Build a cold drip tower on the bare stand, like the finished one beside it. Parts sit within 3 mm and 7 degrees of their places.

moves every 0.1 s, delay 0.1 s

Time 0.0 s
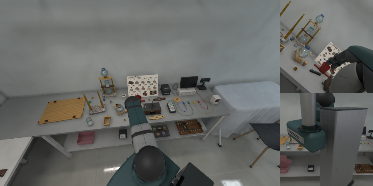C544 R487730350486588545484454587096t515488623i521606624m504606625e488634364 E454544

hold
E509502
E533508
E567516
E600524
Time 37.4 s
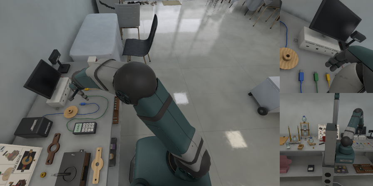C556 R407651347500600499417500556089t516495624i521599625m504599626e496553291 E504556

B446499526
B440499527
R501499499 B436498527
B437498528
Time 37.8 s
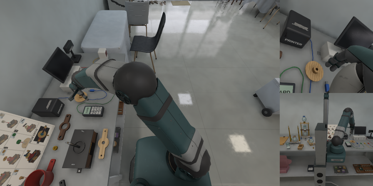C556 R408651347500600500417500556089t516495624i521599625m504599626e496553291 E504556

B440499524
B447499521
B455499519
B467499515
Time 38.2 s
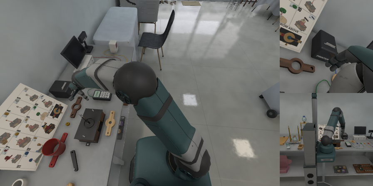C556 R408651347500600500417500556089t516495624i521599625m504599626e497553292 E504556

B480500508
hold
hold
R500500501
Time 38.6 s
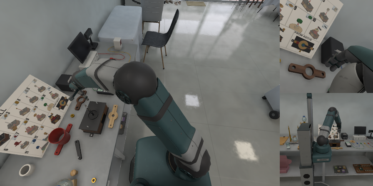C556 R408651347500600500417500556089t516495624i521599625m504599626e497553291 E504556

hold
hold
hold
hold
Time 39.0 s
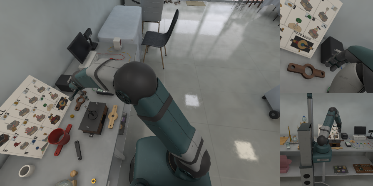C556 R408651347500600500417500556089t516495624i521599625m504599626e497553291 E504556

E511500
E536501
E570502
E602502
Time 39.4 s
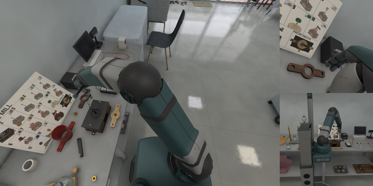C556 R422651358500600500425500566089t516495624i521599625m504599626e504553291 E511556

E622503
E626503
E613503
E584502
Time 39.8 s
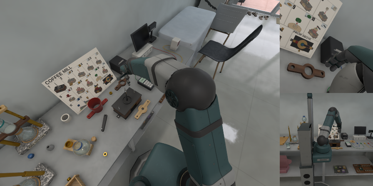C557 R493650379500600500467500594089t516495624i521599625m504599626e532553282 E540557

hold
hold
hold
hold
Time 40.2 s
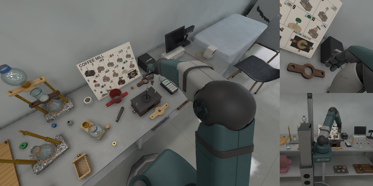C557 R518650378500600500483500599089t516495624i521599625m504599626e540553275 E550557

hold
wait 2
R498506505
R497514511
R496523519
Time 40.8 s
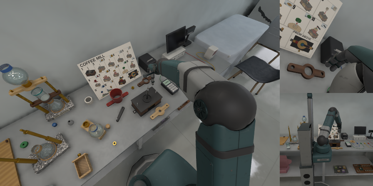C557 R518652380500600500483500599089t516495624i521599625m504599626e539555278 E550557

R495530526
R494536531
R494540533
R494538532501499500500
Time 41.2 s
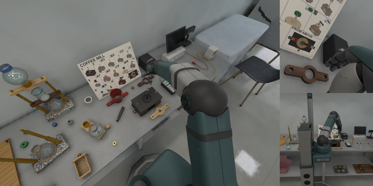C557 R516663389500600499483501599089t516495624i521599625m504599626e538566287 E550557

R495533528
R496524520
R498516513
R499507507
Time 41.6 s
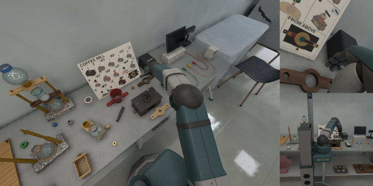C557 R514678401500600499482501598089t516495624i521599625m504599626e536585297 E550557

R500502502
hold
hold
R499505505
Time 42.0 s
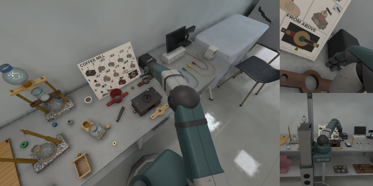C557 R513679402500600500482500598089t516495624i521599625m504599626e536586297 E550557

R498512510
R497520514
R497523515
R499523510
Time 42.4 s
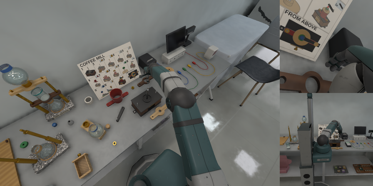C557 R512685407500600499482501598089t516495624i521599625m504599626e535598301 E550557

R500522504
R500519501
R500515500
R500508500
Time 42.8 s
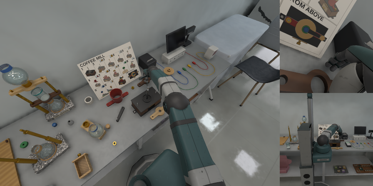C557 R512694409500600500482500598089t516495624i521599625m504599626e535605302 E550557

hold
hold
Rt500512500i500488500m500489500
hold
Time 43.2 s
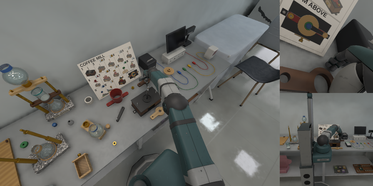C557 R512695409500600500482500598084t516498625i521596626m504598626e535606302 E550557

Rt499510500i500490500m500489500
Rt499510500i500489500m500488500
Rt500510500i500489500m500488500
Rt500504500i500498500m500501500
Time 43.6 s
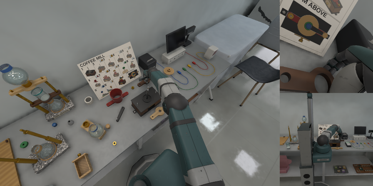C557 R512695409500600500482500598062t515507625i521584626m504585626e535606302 E550557

R500501500t501516499i500493499m500500499
Rt502528497i500486499m500496499
R500496500t502530495i499483498m500493499
R500489500t502530495i499480498m500489499
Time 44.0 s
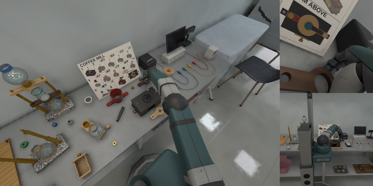C557 R512695409500600500482500598061t515510625i521585626m504586625e535605302 E550557

R499478498i499479497
R496468493
R492460487500499500500
R488456481500498500500
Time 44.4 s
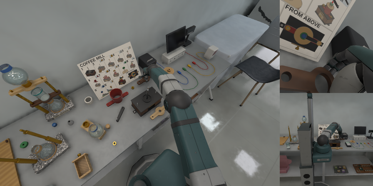C557 R510683406500600500482500598060t515510625i521585625m504585625e534593299 E550557

R485454478500497500500
R484453477500497500500
R485454477500497500500
R485454477499497500500
